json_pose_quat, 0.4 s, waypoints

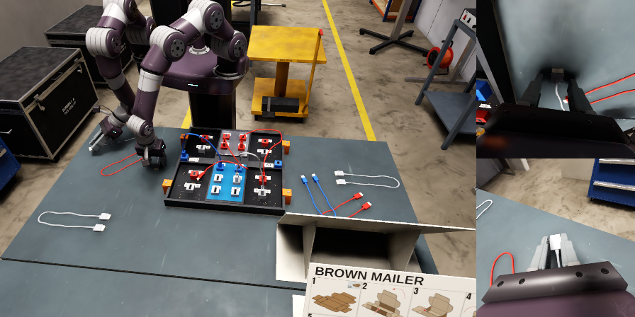R 414 -263 40, 64 -50 -59, -63 -78 -2, 23. L 396 13 25, -23 -7 -97, 27 -96 1, 50. Base. Camera 1063 604 837, -68 -26 -69, -35 94 0
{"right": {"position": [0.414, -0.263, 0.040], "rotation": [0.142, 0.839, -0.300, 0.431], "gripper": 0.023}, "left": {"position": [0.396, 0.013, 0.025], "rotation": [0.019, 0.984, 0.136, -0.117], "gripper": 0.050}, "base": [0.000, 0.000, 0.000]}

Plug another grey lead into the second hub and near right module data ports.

{"right": {"position": [0.414, -0.272, 0.040], "rotation": [0.124, 0.843, -0.298, 0.430], "gripper": 0.000}, "left": {"position": [0.394, 0.013, 0.031], "rotation": [-0.006, 0.990, 0.137, 0.035]}, "base": [0.000, 0.000, -0.001]}
